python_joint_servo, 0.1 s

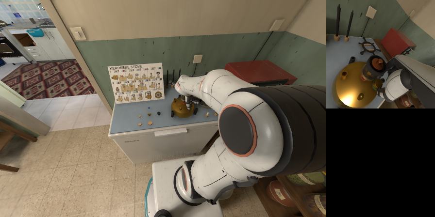R joints 3 -5 131 -61 48 75, 509 -124 120, -1 0 -100, 53 -85 0, 11, tips 10 44 176, 33 89 180, 10 63 99, -14 59 88, -31 58 80. Torso joints 495. Base. Head -8 50. Camera 17 145 708, 64 -9 -77, -14 -99 0
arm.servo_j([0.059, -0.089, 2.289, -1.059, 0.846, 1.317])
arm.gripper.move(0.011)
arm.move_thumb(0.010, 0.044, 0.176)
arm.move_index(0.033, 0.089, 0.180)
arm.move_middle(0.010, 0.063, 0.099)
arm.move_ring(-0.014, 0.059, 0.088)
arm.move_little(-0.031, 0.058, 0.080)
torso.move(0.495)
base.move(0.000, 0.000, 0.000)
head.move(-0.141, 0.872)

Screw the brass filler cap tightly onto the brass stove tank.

arm.servo_j([0.058, -0.089, 2.291, -1.059, 0.847, 1.319])
arm.gripper.move(0.000)
arm.move_thumb(0.023, 0.050, 0.174)
arm.move_index(0.023, 0.082, 0.177)
arm.move_middle(0.010, 0.063, 0.098)
arm.move_little(-0.030, 0.058, 0.080)
